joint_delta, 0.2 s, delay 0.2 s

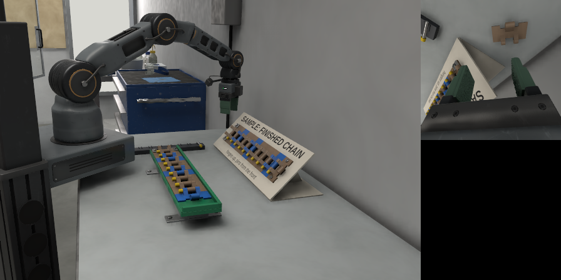R joints 11 57 58 0 66 66, 649 -113 132, -1 0 -100, 97 22 -1, 62. Torso joints 584. Base. Camera -567 -982 459, 75 59 -29, 62 -78 2

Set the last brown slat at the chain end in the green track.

R477676284503535551500 B500500500
